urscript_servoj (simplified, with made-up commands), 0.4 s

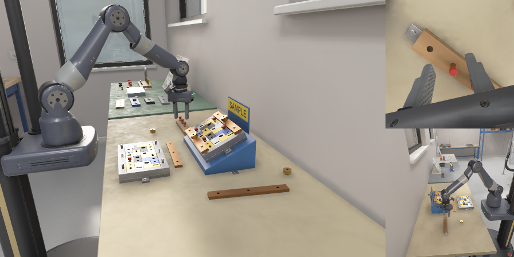R joints -15 48 75 0 57 139, 558 138 79, 0 0 -100, -83 56 0, 43. Torso joints 537. Base. Camera 296 -1137 457, 23 92 -32, 97 -25 -3
servoj([-0.2670, 0.8310, 1.3125, 0.0035, 0.9929, 2.4301])
rq_move(155)
set_torso([0.537])
set_base([0.000, 0.000, 0.0000])

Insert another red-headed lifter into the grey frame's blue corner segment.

servoj([-0.2969, 0.8990, 1.2185, 0.0040, 1.0166, 2.3928])
